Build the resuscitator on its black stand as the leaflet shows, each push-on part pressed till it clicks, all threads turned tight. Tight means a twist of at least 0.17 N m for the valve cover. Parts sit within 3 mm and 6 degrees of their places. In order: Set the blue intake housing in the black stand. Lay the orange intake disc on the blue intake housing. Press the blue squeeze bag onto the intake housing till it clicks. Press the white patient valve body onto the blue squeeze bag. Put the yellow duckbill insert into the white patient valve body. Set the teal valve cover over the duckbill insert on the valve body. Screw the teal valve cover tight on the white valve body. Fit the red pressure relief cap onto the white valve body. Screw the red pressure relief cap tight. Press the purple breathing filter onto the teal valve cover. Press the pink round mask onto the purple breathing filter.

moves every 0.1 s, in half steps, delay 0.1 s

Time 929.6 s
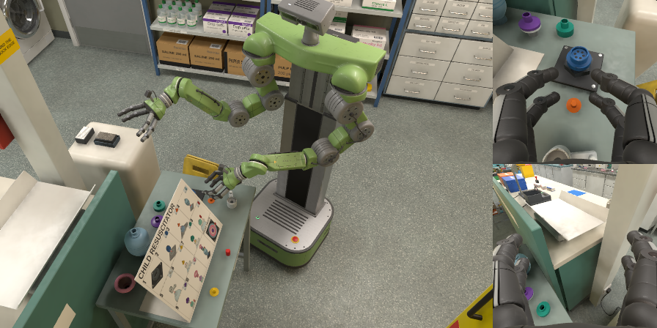C547 R390751536427528438435500576126t518426647i518574647m482574647r482426647e490785595 L464821515419559496496500600037t518526646i518473646m482473646r482526646e587793544

Lt500495499i500508499m500508499r500492499
Lt500498500i500502500m500502500r500498500
Lt500498500i500504499m500503499r500496499
L502502502t500501501i500499501m500499501r500502501
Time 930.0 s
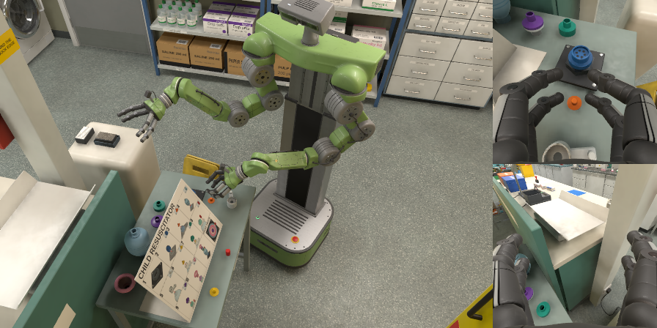C547 R390751536427528438435500576126t518426647i518574647m482574647r482426647e490785595 L464821515419559496495500600028t518522646i518478646m482478646r482521646e587793544

L500518502i500499501m500499501
L496532500
L494542500
L492542500t500497500i500504500m500504500r500496500
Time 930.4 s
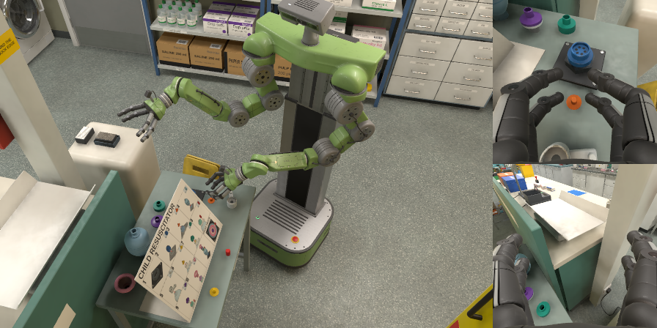C547 R390751536427528438435500576126t518426647i518574647m482574647r482426647e490785595 L463825515419559496495500600030t518523646i518477647m482477647r482523647e586795544

L494538500t500495500i500505500m500505500r500495500
L496532502i500505500m500505500r500495500
L498522502t500495500i500505500m500505500r500495500
L498514500t500495500i500505500m500505500r500495500
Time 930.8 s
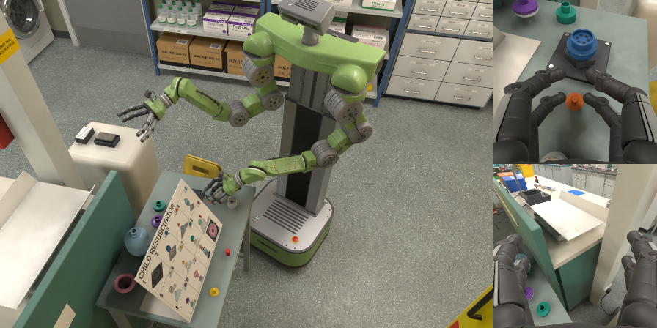C547 R390751536427528438435500576126t518426647i518574647m482574647r482426647e490785595 L462833515419559496495500600021t518519646i518482647m482482647r482518647e585797544

L500508500t500495500i500505500m500505500r500495500
Lt500495500i500505500m500505500r500495500
Lt500495500i500505500m500505500r500495500
Lt500495500i500505500m500505500r500495500
